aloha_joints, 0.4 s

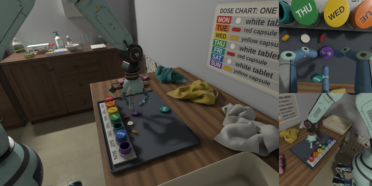R joints 0 27 107 0 37 -47, 452 3 821, -1 0 -100, 67 74 -1, 47, tips 0 -32 132, 27 16 132, -27 15 132. Torso joints 209. Camera 157 -511 1220, 47 74 -48, 83 -56 -6
[-0.007, 0.468, 1.861, -0.008, 0.644, -0.820, 0.33, 0.000, -0.032, 0.132, 0.027, 0.016, 0.132, -0.027, 0.015, 0.132, 0.209]

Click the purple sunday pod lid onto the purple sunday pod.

[-0.010, 0.495, 1.858, -0.002, 0.614, -0.822, 0.33, 0.000, -0.032, 0.132, 0.027, 0.016, 0.132, -0.027, 0.015, 0.132, 0.209]
